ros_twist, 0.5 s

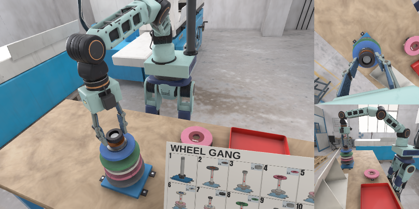R 679 59 244, 0 0 -100, -89 45 0, 61. Base. Camera 1015 385 662, -73 -34 -59, -36 93 -9

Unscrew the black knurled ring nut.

twist: {linear: {x: 0.000, y: 0.002, z: 0.001}, angular: {x: 0.00, y: -0.02, z: -2.16}}
gripper: {position: 0.061}
cmd_vel: {linear: {x: 0.000, y: 0.000}, angular: {z: 0.000}}
